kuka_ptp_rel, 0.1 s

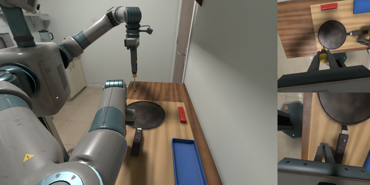R joints 85 51 -90 138 -95 90 13, 417 -218 36, 0 0 -100, 96 -26 0, 9. L joints 122 27 -100 108 119 -87 65, 510 80 265, 0 0 -100, -24 -97 0, 29. Torso joints 609. Base. Camera 455 -623 505, 9 87 -49, 99 -12 -2

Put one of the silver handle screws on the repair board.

R: GRIP(31.8)
L: GRIP(0.1)
